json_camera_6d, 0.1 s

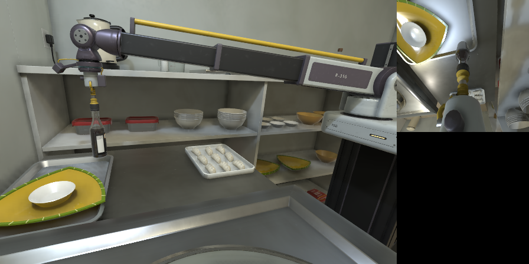R -339 -93 621, -4 96 28, -33 -28 90, 0. Camera 330, 4 -96 -28
{"arm": {"position": [-0.339, -0.093, 0.621], "rotation": [-0.945, 0.057, -0.323, -0.325, -0.282, 0.903], "gripper": 0.000}}

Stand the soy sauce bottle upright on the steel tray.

{"arm": {"position": [-0.365, -0.079, 0.611], "rotation": [-0.945, 0.057, -0.322, -0.325, -0.281, 0.903], "gripper": 0.000}}
